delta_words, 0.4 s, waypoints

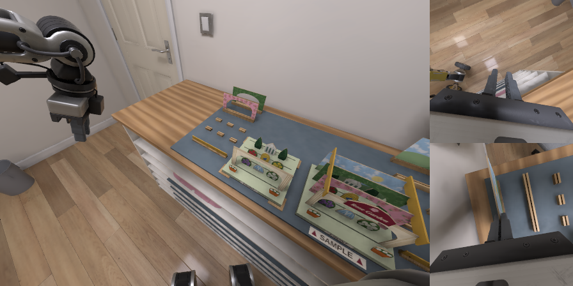R 706 328 289, 34 91 -25, -59 0 -81, 2. L -340 246 274, -41 91 -11, -26 0 96, 18. Base. Head -6 46. Camera 1299, 0 72 70, 100 0 0

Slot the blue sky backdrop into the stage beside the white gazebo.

R left 55 up 35 away 22 tipaway 0 close 2 L right 0 B500500500
